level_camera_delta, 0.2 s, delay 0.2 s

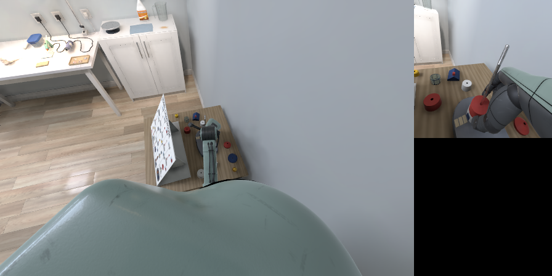R -7 769 528, -29 94 18, 53 0 85, 33, tips 19 20 149, 19 92 150, 8 52 89, -13 48 79. Base. Head 35 58. Camera 1609, 0 85 53, 100 0 0

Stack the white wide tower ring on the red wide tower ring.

R536476466500493501504t500497500i500502500m500500500r500500500 B500500500 E500500
